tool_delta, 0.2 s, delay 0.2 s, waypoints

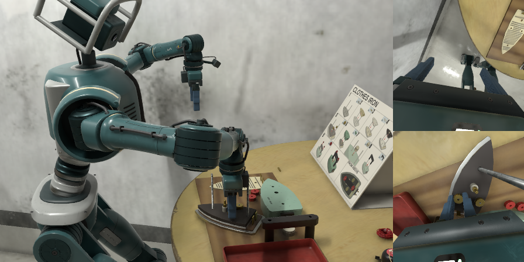R 73 631 1070, 0 100 0, -1 0 100, 20. L -22 459 1538, 0 100 1, 10 1 -99, 110. Base. Camera 1467, -1 35 94, 100 4 0

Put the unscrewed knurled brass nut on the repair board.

R500500491500500500480 L500500500499500500500 B500500500
